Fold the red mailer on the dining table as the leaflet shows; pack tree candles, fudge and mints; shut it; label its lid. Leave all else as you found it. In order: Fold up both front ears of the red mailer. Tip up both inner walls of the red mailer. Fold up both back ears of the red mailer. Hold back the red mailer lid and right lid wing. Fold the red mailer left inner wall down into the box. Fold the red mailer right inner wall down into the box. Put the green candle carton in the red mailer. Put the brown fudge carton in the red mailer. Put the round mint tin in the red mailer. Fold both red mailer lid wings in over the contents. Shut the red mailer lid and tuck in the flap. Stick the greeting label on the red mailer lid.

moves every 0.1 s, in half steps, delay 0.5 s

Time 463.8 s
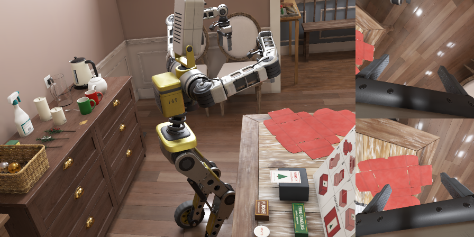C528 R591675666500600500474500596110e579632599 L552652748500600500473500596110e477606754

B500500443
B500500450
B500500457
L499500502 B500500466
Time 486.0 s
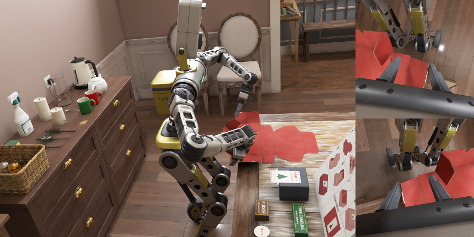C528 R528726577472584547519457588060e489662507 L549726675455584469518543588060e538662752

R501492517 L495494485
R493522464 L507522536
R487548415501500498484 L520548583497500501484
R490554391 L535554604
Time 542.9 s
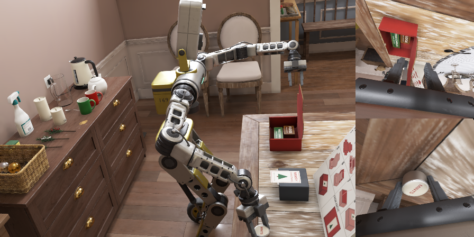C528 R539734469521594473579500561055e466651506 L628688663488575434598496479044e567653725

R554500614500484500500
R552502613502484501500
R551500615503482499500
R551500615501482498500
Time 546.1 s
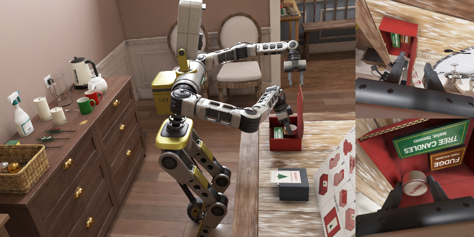C528 R604723608534594493522500597055e546668551 L628688663488574434598496479044e567653725

hold
hold
R500444500e508466491
R498390496500500500482
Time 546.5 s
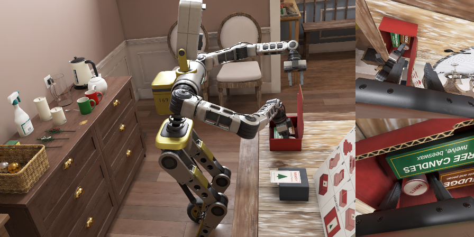C528 R604738608533594493522500597062e544675553 L628688663488575434598496479044e567653725

R491378477
R479394455
R470410430
R461424410500496500500e456456418
R465434403501484498500
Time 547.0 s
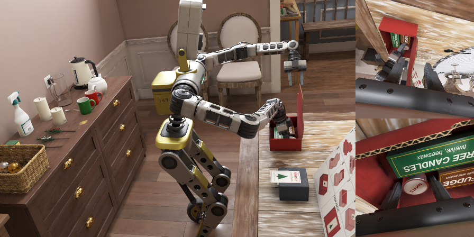C528 R604733608533594492522500597062e545672553 L628688663488575434598496479044e567653725

R476440410504468493500
R496456437508448488500
R514476468510434485500
R524488485510428485500
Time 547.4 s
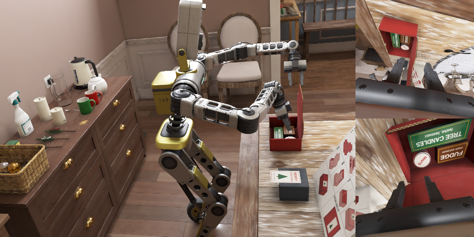C528 R601712601534594493522500598044e542662542 L628688663488574434598496479044e567653725

R527490489510426485500
R525490490511426483500
R527488491511428483500
R527490491511428483500
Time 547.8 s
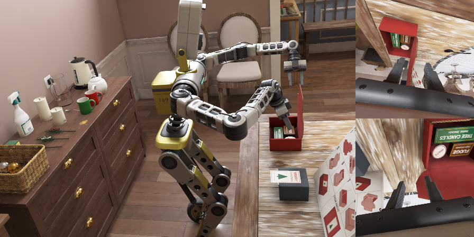C528 R595696580539592505498496600044e527656523 L628688663488574434598496479044e567653725

R527490491512426482500
R525490490510426481500
R523492494509430482500
R514494497505456489500
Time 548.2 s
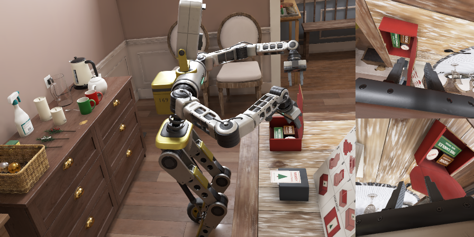C528 R601694577538585535445491583044e521659518 L628688663488574434598496479044e567653725

hold
hold
hold
hold
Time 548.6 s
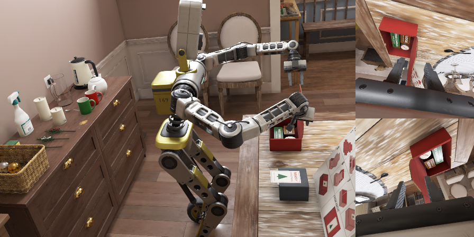C528 R607691575522577560409495540044e526663523 L628688663488575434598496479044e567653725

hold
R501502498
hold
R501502498
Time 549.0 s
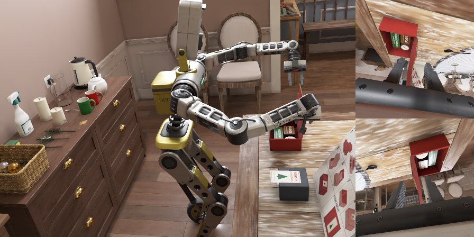C528 R608690575514574565402499522044e531663527 L628688663488575434598496479044e567653725

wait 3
R505522522e504504505 L498528477501500506497
R509544542 L495554453502500508500
R513554547 L491564444501500506500
R510548543 L490558450
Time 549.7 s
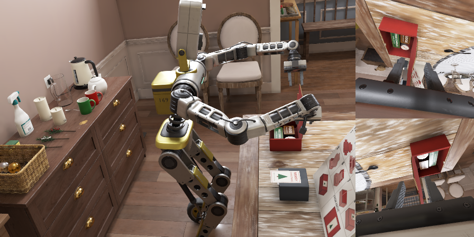C528 R609691574514575565402499522044e531663527 L628688663488575434598496479044e567653725

R506528528 L491536470
hold
R500500500
R498500499500500500460 L500498500500500500460
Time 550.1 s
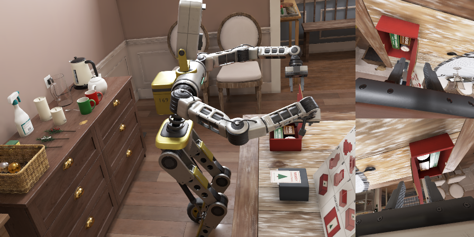C528 R609696579514575565402499522044e532664528 L627694658486574435598500478041e569655722

R500500500500500500460
R500500500500500500461 L500500500
hold
hold
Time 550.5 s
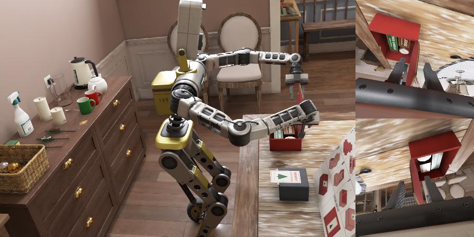C528 R611702585514575565402499522044e534667531 L626702651485575435598500479041e569659719

hold
hold
hold
hold
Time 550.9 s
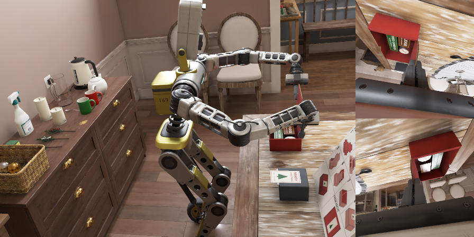C528 R611702585514575565402499522002e533668531 L626702651485575435598500479002e569659719

R499498502
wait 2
R491500503499526497500 L492502502499474497500
R480502506498550492500 L482502502499450494500e455490583
R472502510499560490500 L472504503498438492500
R476504511500562493500 L473504501497436493500
R480504513502558494500 L477506499496442495500
R483504515502552494500e478516490 L479506498496448495500
R486506515503550495500e491528503 L481506497495450497500e482498520
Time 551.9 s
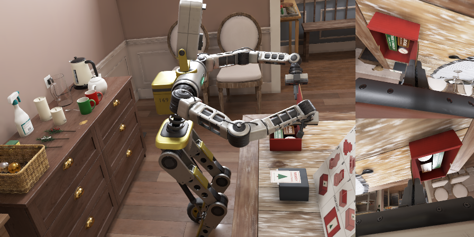C528 R610702585520575563405500530002e531668529 L625702651491575434599500486002e567659723

R488506514503550495500 L481508492495452497500e487524508
R490506515503548495500 L482508491495452497500e496538499
R489510517504550491500 L481512490492448495500e499554490
R487512520504554486500 L479514488489446491500e504564479
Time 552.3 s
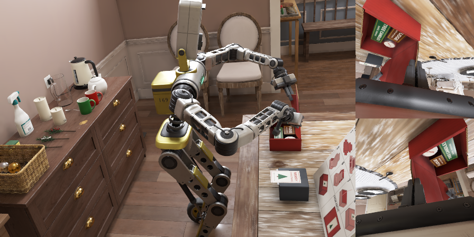C528 R605703587551572547428506569002e519668519 L619703651527572436595494532002e556656739

R488514521507558483500 L479516488486444488500e513562466
R490516522510558478500 L480518487483442486500e519570450
R487520520510552473500 L482522488480448480500e512576446
R483524518508540467500 L479526491480460472500
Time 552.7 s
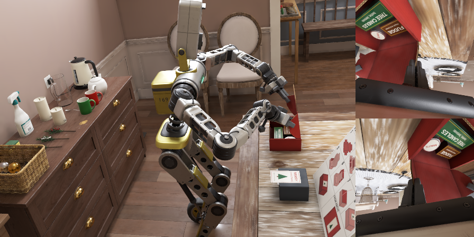C528 R601703590570567526459508591002e518674521 L615703650553567447576492565002e553659742

R480532513501524458500 L477532499482474462500
R477538509492510450500 L478540505484488451500
R480536506491502456500 L480538506489498455500
R488520504495500478500 L488522504495500478500
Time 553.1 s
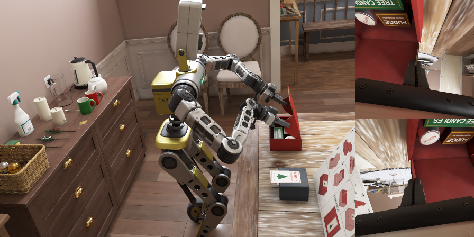C528 R598705595584554495503505600002e523688533 L610705647578554469540494591002e555674735

R497506501499500494500
hold
hold
L500502500502500501516
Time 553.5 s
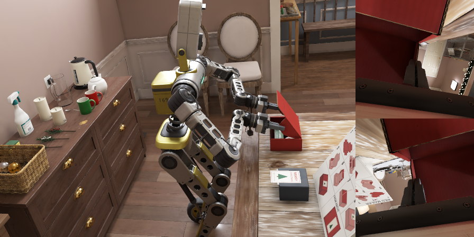C528 R593711598595523478523499597002e519700542 L605711646595523480520501598002e550690729

hold
hold
hold
L487496508500498500540
L451488528500500500540e485490526
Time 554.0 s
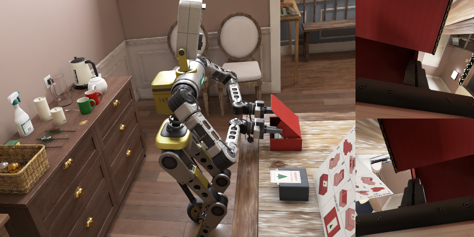C528 R592714598597512477523499597002e517702542 L603713647597512479521501598002e547693729

L439478553499502502540e474470555
L476468584501504503537e464432584
L515464586506514506500
L529462550514536519500
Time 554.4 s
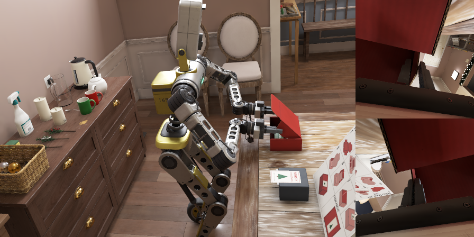C528 R592714598597512477523499597002e517702542 L603714647597513479521501598018e547693729

L523464515518550526500
L514472500515544524500
L508482491510534518500
L509486487510528514500
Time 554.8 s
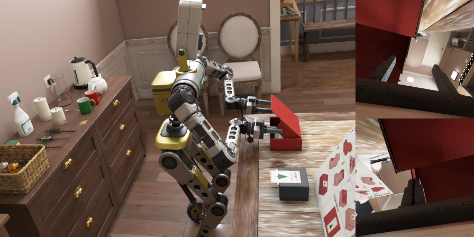C528 R592714598597512478523499597002e517702542 L594710655597513478522501598082e542685741

L506488487510526514500
L507490490509526515500
L507490490508526513500
L507490490508524513500
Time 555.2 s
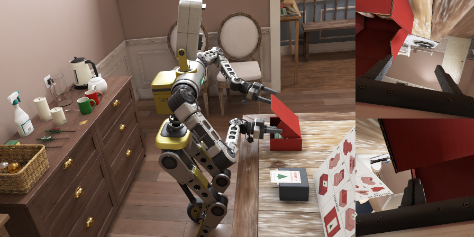C528 R592714598597512477523499597002e517702542 L599702665582532453550496586095e532662755

L505490489508522513500
L505490489507522512500
Re500500500 L507492490508522513500e523480491
L505490492508522513500
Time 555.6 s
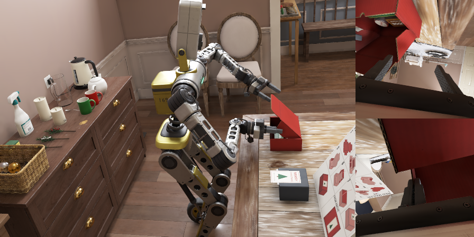C528 R592714598597512477523499597002e517702542 L601699662567544440568497574095e531656757

L505488489508524513500
L508486484512536518500e542502473
L512478479516548523500e565506456
L512474474517554528500
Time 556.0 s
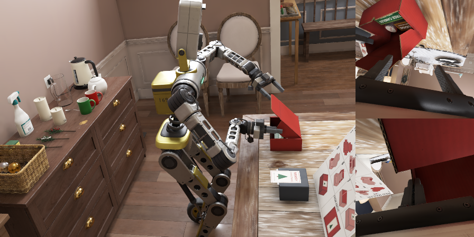C528 R592714598597512477523499597002e517702542 L602696660552553433579500561095e534653756

L513472473521558530500
L514470471522562531500
L510478452521560530500
L502490427519554529500
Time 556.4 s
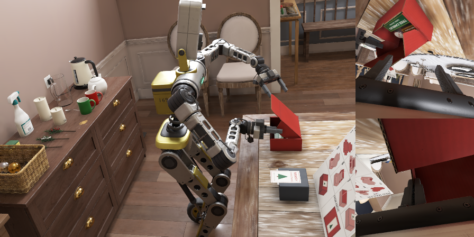C528 R592714598597512477523499597002e517702542 L604693658531563429590505543095e541651752

L491510408514534519500e555494369
L479528400506512506500e527504415
L469534434e509510472
L463534480
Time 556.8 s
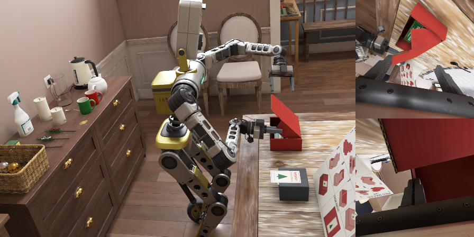C528 R592714598597512477523499597002e517702542 L607687652484575436597523503095e561650734

L468534505
L475540510500500500500
L484546506
L492550504
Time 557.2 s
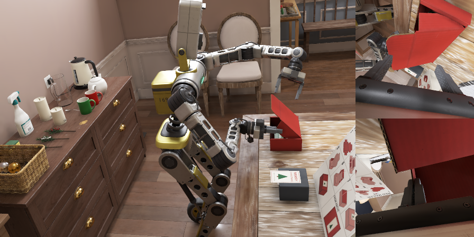C528 R592714598597512477523499597002e517702542 L606688632457576451590538479095e575649707

L505550503
L514548500
L523544498
L524542497
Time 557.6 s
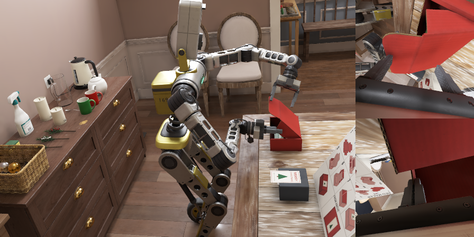C528 R592714598597511478523499597002e517702542 L599695630457576450590538480095e573652711

L518536498
hold
hold
hold
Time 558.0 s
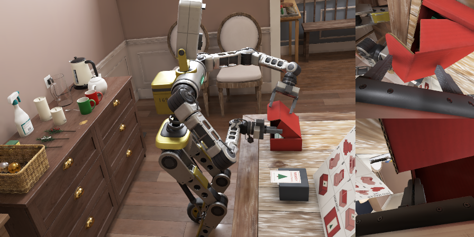C528 R592714598597511477523499597002e517702542 L599704630457575450590538479095e573657710

hold
R500498500502500501516
hold
hold
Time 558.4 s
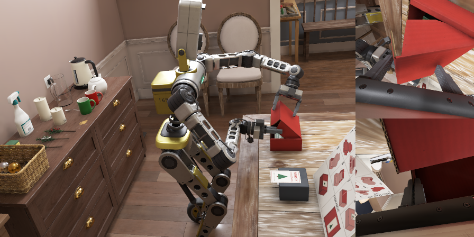C528 R592714598597512477523500597002e517702542 L602708630458576450591537479096e574659707

R502502501
R500502500502500501512
R468496505e493504496
R430488509e481510492 L500512500502500501490e501496498
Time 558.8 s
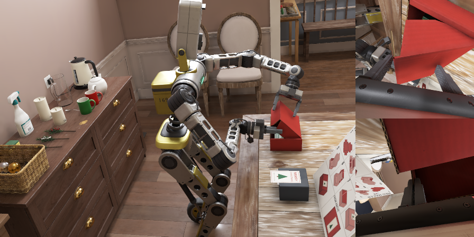C528 R592714598597512477523499597013e517702542 L602708630457576450590537479096e574659707

R431486474e465496465 L503516499502500497500
R457482431e456470433 L504520501502498494500
R481490437 L505520503502498494500
R496498473
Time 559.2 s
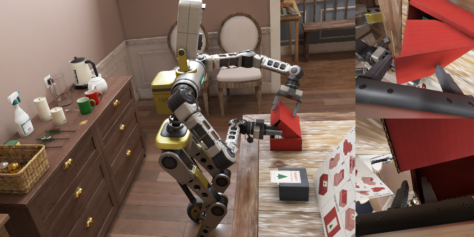C528 R592714598597512477523499597030e517702542 L602708630458576450591537479097e574659707

hold
hold
hold
hold
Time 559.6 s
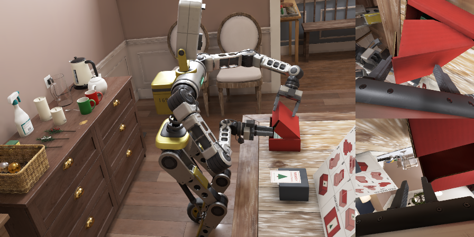C528 R579711592597512477523499597030e510700534 L602709629459576450591535479087e574658707

R502502501
R504504501
hold
hold
hold
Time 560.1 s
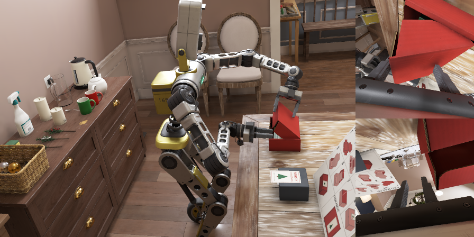C528 R578710589597512477523498597030e508699531 L602710629460577450592534479087e574658708

R485506468473498504500 L498522503498502482500
R469512434450496508500 L489536505494506465500
R464514424443496510500e459452442 L487538506492506461500
R465514426443496510500e460450448 L489538505491502463500
R466514425441496509500e454450453 L492534504492502468500
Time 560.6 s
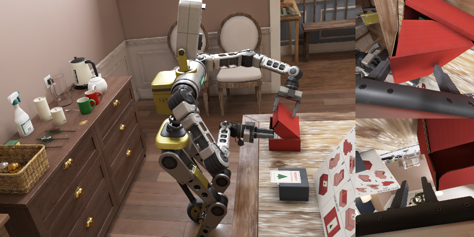C528 R579711589597512477523499597030e508699531 L602710629460577450592534479087e574658708

R464516424443496510500e451450458 L493526507495502475500
R464516424444496509500 L487500520499500490500
R465514426444496509500 L474474536502500504500
R465514426443498510500 L455466535
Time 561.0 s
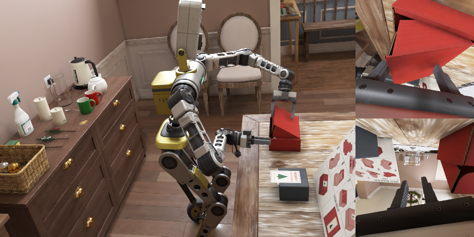C528 R572713576597510476519534592030e502692523 L600715630478582446596509475088e571659716

R463514425441498509500 L441480524499500497500
R463514425441496509500 L451524516495500475500e469498544
R463514425443496510500 L470564509487500453500e467506543
R465514426443496510500 L480572506487500453500
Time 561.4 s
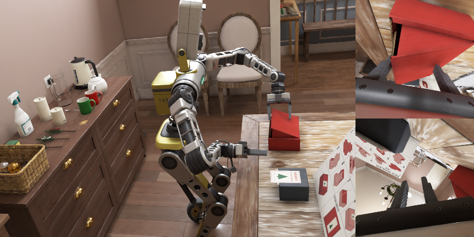C528 R564716558597505476513572569030e491681513 L597717633490582444597494475087e567659724

R467514430448496509500 L489556502490502465500
R480508458468498505500 L494538501493502474500
R494504487 L498520499497500483500
L506468499501500496500
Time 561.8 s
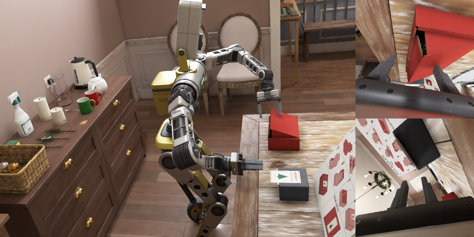C528 R556719542597502477505595530030e480670508 L587717637501581441595482475087e561657734

L520422499507498507500
R500498500 L552422494522496521500e535456468
L576450490533496534500e559472429
L583462487535496537500e565476409
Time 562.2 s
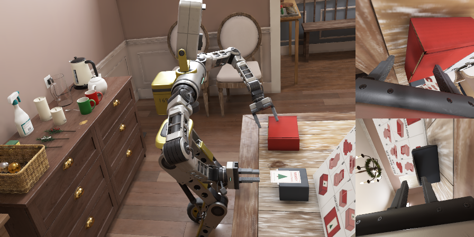C528 R550721530598500479500600500030e473663506 L585727638521573435587455477087e556662739

L577466488532494535500e559472403
Re500500500 L571470490531494533500
L550478492522496521500
L519492496509498508500
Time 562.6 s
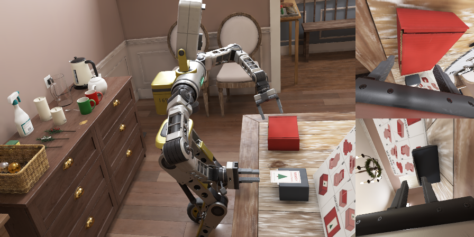C528 R550721530598500479500600500030e473663507 L593714637515582444591467475087e559656736

L503502502
hold
hold
hold
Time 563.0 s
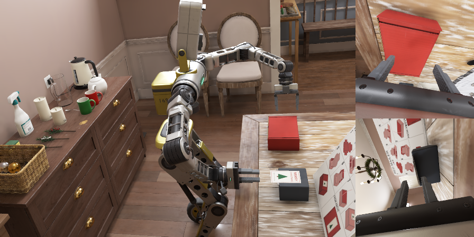C528 R551721530598500479500600500030e473663506 L609706634493594465596498474087e572650715

hold
hold
R498498499
hold
R500500500
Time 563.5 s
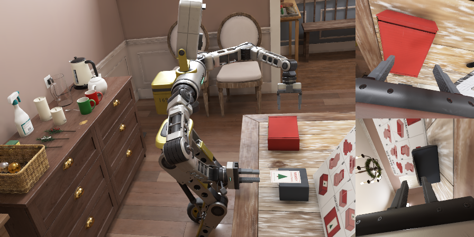C528 R551721530598500479500600500030e473663507 L610706635492594467597500474087e573649711

hold
R508502498
R532502495
R556504491
R564502487
R556500487
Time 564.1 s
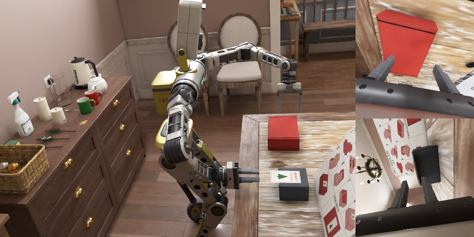C528 R550721530598500479500600500030e473663506 L610706635492594467597500474087e573649711

R530500494
hold
hold
R498500499500500500470
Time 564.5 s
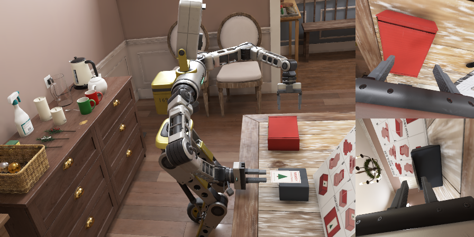C528 R559722529598500479500600500030e475665507 L611706635492594467597500474087e573649711

hold
hold
R500500500
hold
hold
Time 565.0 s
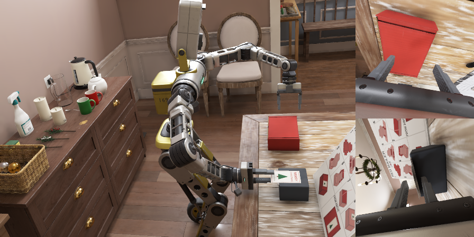C528 R565722528598500479500600500030e478666507 L610706635492594467597500474087e573649711

R492480502 L500500500500500500460
R483458508 L500500500500500500460
R483450522 L499500502500500500460
R494456539 L499500502500500500460
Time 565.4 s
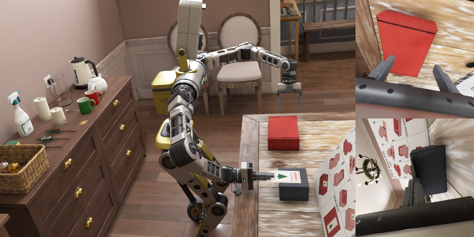C528 R565722527598500479500600500000e478666507 L611706635492594467597500474087e573649711

R512472570e528516501 L500500500500500500463
R525490600500502500500
R534496613
R535500614 L499502490
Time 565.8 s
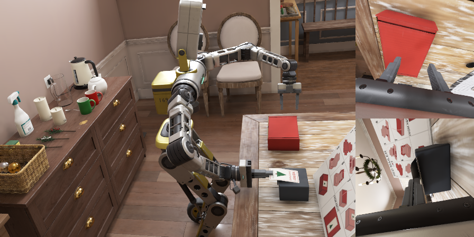C528 R563717528598500479500600500000e475663506 L611706635492594467597500474047e573649711

R535498614e591576543 L492504442500498500500
R532498615500502500500e591578558 L488508401
R534498613e587576572 L489508426500498500500
R534498613e582568580
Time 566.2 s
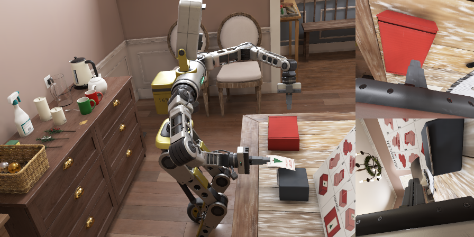C528 R565711543598500478500600500000e480667507 L610706635492594467597500474000e573649711

R534496616500500500500e575560590
R534498616e569552598
R534502613500500500500e561544604
R535504614e551538608 L500500500
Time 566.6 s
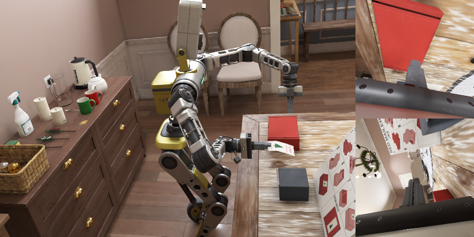C528 R572710569597500477500600500000e500684517 L609707623492594467597500475000e576649702

R537510611500500500500e543530610
R536516602e531520602
R523512563
R507504522
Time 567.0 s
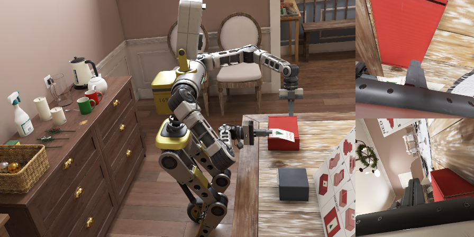C528 R579710594597500476500600500000e517698537 L609707620492594467597500476000e576649700

hold
hold
R501514498
R501528498 L499504497
